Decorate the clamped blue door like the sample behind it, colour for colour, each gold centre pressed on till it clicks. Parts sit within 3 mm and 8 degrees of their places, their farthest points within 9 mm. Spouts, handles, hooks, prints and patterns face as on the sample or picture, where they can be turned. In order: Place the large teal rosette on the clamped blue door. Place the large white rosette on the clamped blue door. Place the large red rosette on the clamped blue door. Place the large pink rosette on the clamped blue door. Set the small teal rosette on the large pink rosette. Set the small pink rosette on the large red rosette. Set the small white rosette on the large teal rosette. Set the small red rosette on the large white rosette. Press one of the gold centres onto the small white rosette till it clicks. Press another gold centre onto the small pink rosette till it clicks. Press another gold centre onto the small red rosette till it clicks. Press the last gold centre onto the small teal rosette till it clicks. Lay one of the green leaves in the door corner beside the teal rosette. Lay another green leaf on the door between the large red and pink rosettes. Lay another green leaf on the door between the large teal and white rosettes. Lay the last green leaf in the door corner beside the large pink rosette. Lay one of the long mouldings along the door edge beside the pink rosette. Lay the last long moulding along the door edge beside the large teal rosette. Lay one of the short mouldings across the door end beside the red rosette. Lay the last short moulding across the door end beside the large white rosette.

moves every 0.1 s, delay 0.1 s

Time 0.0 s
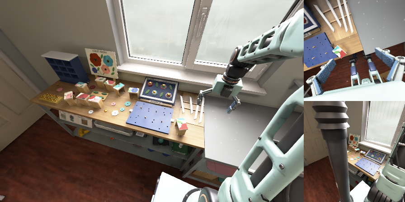C547 R582616345500600500593500463138e553507272 E522547

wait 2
B500502500
B500504500
B500506501
B500507501
B500509501
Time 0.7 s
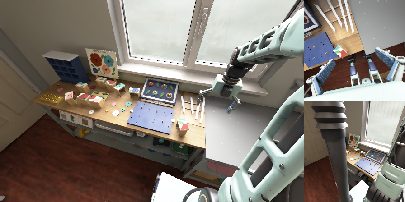C547 R582616345500600500593500463138e553507272 E522547

B501511500
B501513501
B500515501
B500516501
B501518501
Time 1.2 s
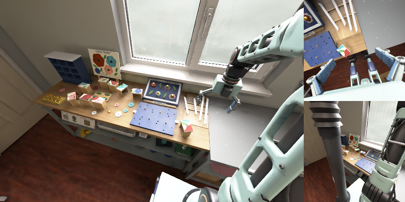C547 R582616345500600500593500463138e553507272 E522547

B501520502
B500521502
B500523502
B501524501
B501525502
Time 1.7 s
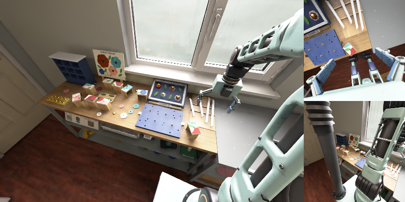C547 R582616345500600500593500463138e553507272 E522547

B501527502
B501528502
B501530502
B501531502
B501533502
